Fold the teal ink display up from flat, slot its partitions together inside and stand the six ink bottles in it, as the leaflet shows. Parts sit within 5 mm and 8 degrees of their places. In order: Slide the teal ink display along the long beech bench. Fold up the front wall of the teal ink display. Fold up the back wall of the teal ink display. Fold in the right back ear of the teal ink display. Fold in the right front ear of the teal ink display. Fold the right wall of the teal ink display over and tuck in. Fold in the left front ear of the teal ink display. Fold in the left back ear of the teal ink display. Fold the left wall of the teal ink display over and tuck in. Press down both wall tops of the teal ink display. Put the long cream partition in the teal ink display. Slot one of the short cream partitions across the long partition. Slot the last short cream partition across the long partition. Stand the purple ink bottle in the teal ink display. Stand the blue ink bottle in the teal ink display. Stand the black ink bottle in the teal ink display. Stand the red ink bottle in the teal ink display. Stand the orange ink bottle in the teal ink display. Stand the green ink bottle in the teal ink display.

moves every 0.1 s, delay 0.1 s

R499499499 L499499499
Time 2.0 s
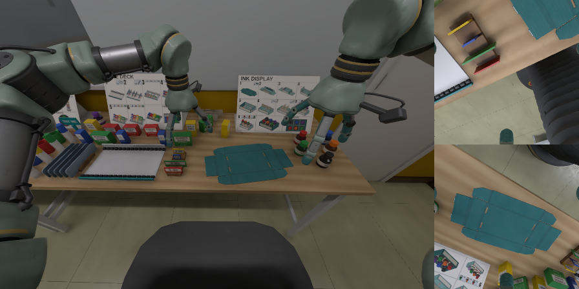C545 R560562318500600500400500501142t500418647i571541647m429541647e619529291 L474579349500600500600500499142t500582647i571459647m429459647e413527314 E500544

R499496499 L499496499
R499489499e499491501 L499489499e502491501
R499480498e499482501 L500480498e502483501
R499474498e499476501 L500474498e502476501
R499475498e499477501 L499475498e501478501
R499481499e500482502 L499481499e501482502
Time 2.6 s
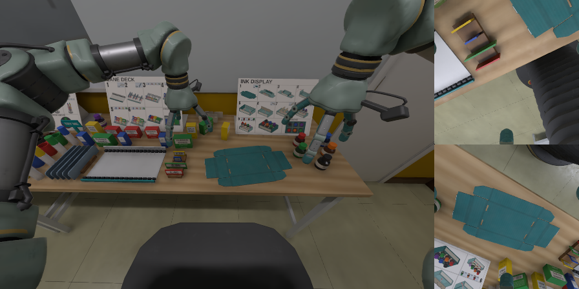C545 R560561318500600500400500501142t500418647i571541647m429541647e619529291 L474578349500600500600500499142t500582647i571459647m429459647e413526314 E500544

R499490499
hold
R500500499
hold
hold
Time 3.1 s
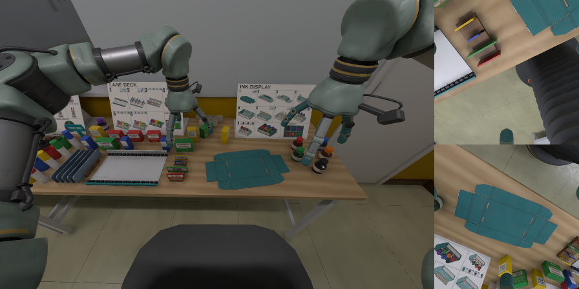C545 R560563318500600500400500501142t500418647i571541647m429541647e619530291 L474580349500600500600500499142t500582647i571459647m429459647e413528314 E500544

hold
Rt500503499
Rt500511503
Rt500533508
Rt500533506
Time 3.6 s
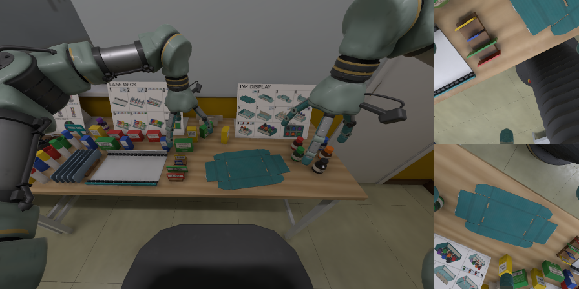C545 R560562318500600500400500501142t500422647i571541647m429541647e619529291 L474579349500600500600500499142t500582647i571459647m429459647e413527314 E500544

Rt500535502
Rt500538494
Rt500537490
Rt500535485
Rt500532479
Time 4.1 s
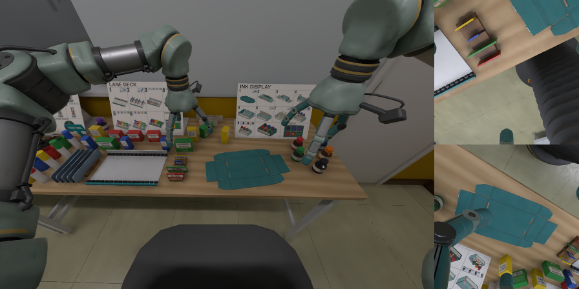C545 R560562318500600500400500501106t500480648i571541647m429541647e619529291 L474579349500600500600500499142t500582647i571459647m429459647e413527314 E500544

Rt500528474
Rt500524470
Rt500518475
Rt500510486
Rt500505496
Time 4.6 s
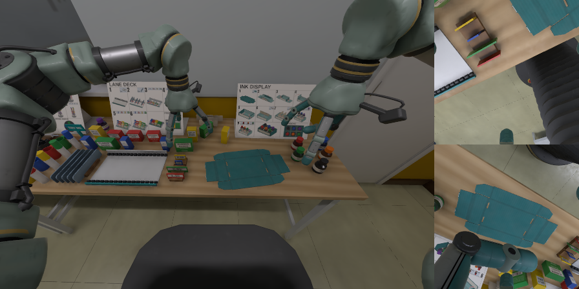C545 R560562318500600500400500501109t500524610i571541647m429541647e619529291 L474579349500600500600500499142t500582647i571459647m429459647e413527314 E500544

hold
R499498498t500500497
R498497497t500499496
Rt500499496
Rt500499496
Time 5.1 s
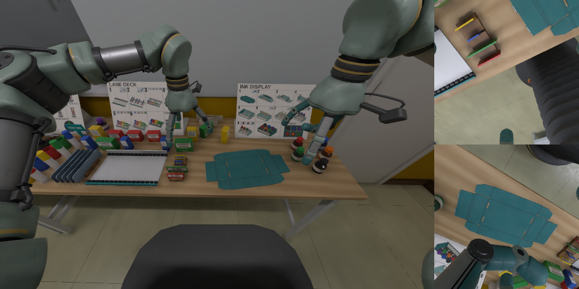C545 R560562318500600500400500501112t500529603i571541647m429541647e619529291 L474579349500600500600500499142t500582647i571459647m429459647e413527314 E500544

hold
hold
hold
R496505503501482500500
R493510506503464500500t500500501
R491514508503452499500
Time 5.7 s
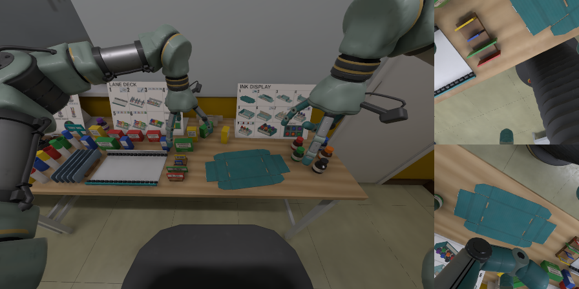C545 R560562318500600500400500496111t500528599i571541647m429541647e619529291 L474579349500600500600500499142t500582647i571459647m429459647e413527314 E500544

R491513509504450499500t500500502
R491514509504450498500
R491514509504450498500t500500502
R491514508504450498500t500500501
R492513509504450497500t500500498
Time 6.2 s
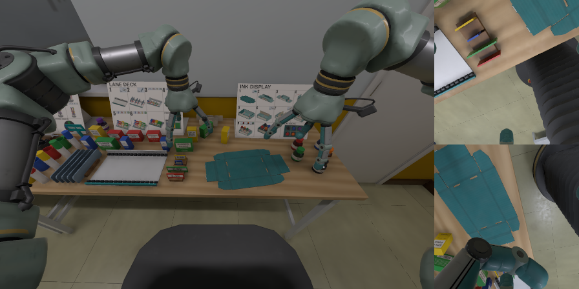C545 R556569323500600505427503431111t500528602i571541647m429541647e618530293 L474579349500600500600500499142t500582647i571459647m429459647e413527314 E500544

R492513509504450497500t500499497
R491514509504450496500
R491514508504451496500
R491514508504451495500t500500499
R492514509504451494500
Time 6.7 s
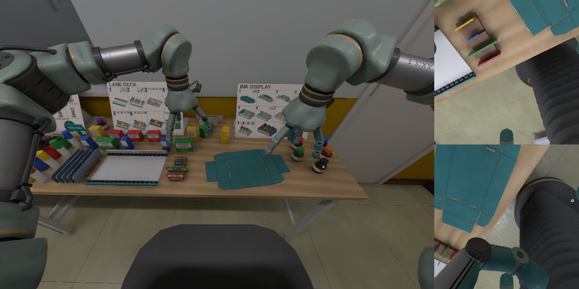C545 R552577328499599510508510401111t500527599i571541647m429541647e616531295 L474579349500600500600500499142t500582647i571459647m429459647e413527314 E500544

R492514509504450494500t500501500
R491514509505450493500t500500501
R491513509505450493500
R491513509505451493500t500500502
R492513509504451492500
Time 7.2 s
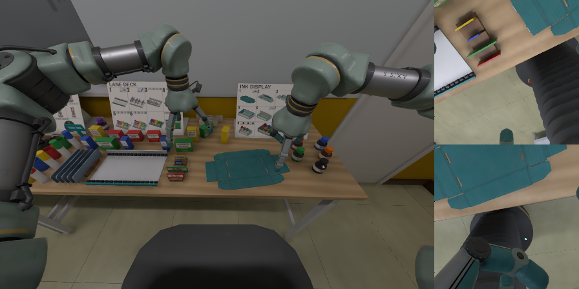C545 R548584333498599516578511438111t500527599i571541647m429541647e614531297 L474579349500600500600500499142t500582647i571459647m429459647e413527314 E500544

R492514508504451491500t500501502
R492514508505451491500
R492514509505451491500t500500498
R491514509505451490500t500499497
R491514509505452489500
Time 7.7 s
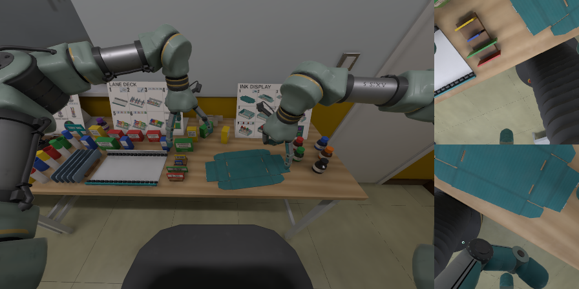C545 R545591338497598521599500513112t500528601i571541647m429541647e612531299 L474579349500600500600500499142t500582647i571459647m429459647e413527314 E500544

R491514509505452489500
R492514509505452488500
R492515508505451488500
R492518508505452487500
R492522509505453487500t500500501
